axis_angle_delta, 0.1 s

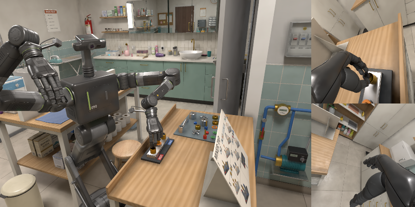R 369 -343 464, 0 0 -100, 100 0 0, 96, tips 15 -12 123, 21 106 124, 4 106 125, -13 107 122, -28 104 102. L 425 70 91, 4 -3 -100, -84 55 -5, 16, tips 15 -30 125, 24 -61 126, 7 -61 125, -10 -41 64, -21 -39 58. Base. Camera 1116 -592 703, -65 66 -37, 72 69 -4

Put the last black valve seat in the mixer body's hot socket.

right position: 0.0 0.0 0.0
left position: 0.0 0.1 0.0; rotation: -0.50 -0.35 0.80 0.1; gripper: 1.2; thumb: 0.0 -0.3 -0.1; index: 0.0 0.2 -0.1; middle: 0.0 0.1 0.0; ring: 0.0 0.0 0.0; little: 0.1 0.0 -0.1
